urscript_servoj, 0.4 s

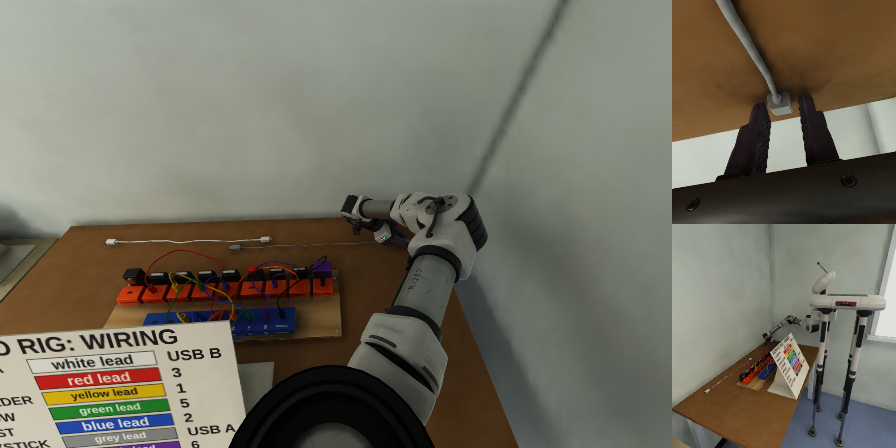R joints 39 93 -128 77 -116 86 -44, 808 -247 818, 0 -75 -66, 100 0 0, 25. Torso joints 688. Base. Camera 250 -3 1481, 69 -3 -72, -4 -100 0
servoj([0.6847, 1.6307, -2.2338, 1.3403, -2.0187, 1.5065, -0.7627])
rq_move(198)
set_torso([0.688])
set_base([0.000, 0.000, 0.0000])

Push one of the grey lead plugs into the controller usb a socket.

servoj([0.6856, 1.6308, -2.2332, 1.3412, -2.0190, 1.5070, -0.7630])
rq_move(255)
